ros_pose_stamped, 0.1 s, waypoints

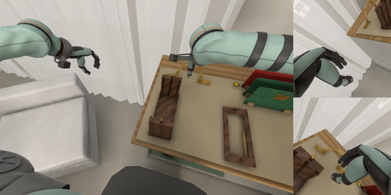R 544 -16 177, 0 1 -100, 100 0 0, 27, tips 13 19 104, 18 59 105, 3 59 105. L 454 354 188, 1 0 -100, -96 29 -1, 29, tips 13 -19 105, 20 -60 105, 5 -60 105. Base. Head 16 47. Camera 143 25 540, 54 19 -82, 28 -96 -4
right_pose: {position: {x: 0.5437, y: -0.0161, z: 0.1766}, orientation: {x: -0.708, y: -0.706, z: -0.003, w: 0.002}}
right_gripper: {position: 0.0272}
right_thumb: {thumb_x: 0.0133, thumb_y: 0.0191, thumb_z: 0.1040}
right_index: {index_x: 0.0179, index_y: 0.0591, index_z: 0.1051}
right_middle: {middle_x: 0.0032, middle_y: 0.0587, middle_z: 0.1051}
left_pose: {position: {x: 0.4539, y: 0.3536, z: 0.1880}, orientation: {x: -0.597, y: 0.802, z: -0.006, w: 0.004}}
left_gripper: {position: 0.0285}
left_thumb: {thumb_x: 0.0128, thumb_y: -0.0187, thumb_z: 0.1046}
left_index: {index_x: 0.0201, index_y: -0.0597, index_z: 0.1052}
left_middle: {middle_x: 0.0055, middle_y: -0.0598, middle_z: 0.1050}
base: {forward: 0.0000, left: 0.0000, turn_left: 0.000}
head: {pan: 0.287, tilt: 0.819}

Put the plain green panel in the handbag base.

right_pose: {position: {x: 0.5596, y: -0.0864, z: 0.1718}, orientation: {x: -0.712, y: -0.702, z: 0.001, w: 0.004}}
right_gripper: {position: 0.0230}
right_thumb: {thumb_x: 0.0128, thumb_y: 0.0215, thumb_z: 0.1040}
right_index: {index_x: 0.0179, index_y: 0.0571, index_z: 0.1051}
right_middle: {middle_x: 0.0031, middle_y: 0.0569, middle_z: 0.1051}
left_pose: {position: {x: 0.4541, y: 0.3539, z: 0.1879}, orientation: {x: -0.597, y: 0.802, z: 0.001, w: -0.001}}
left_gripper: {position: 0.0281}
left_thumb: {thumb_x: 0.0129, thumb_y: -0.0186, thumb_z: 0.1047}
left_index: {index_x: 0.0202, index_y: -0.0594, index_z: 0.1055}
left_middle: {middle_x: 0.0055, middle_y: -0.0597, middle_z: 0.1051}
base: {forward: 0.0001, left: 0.0007, turn_left: 0.000}
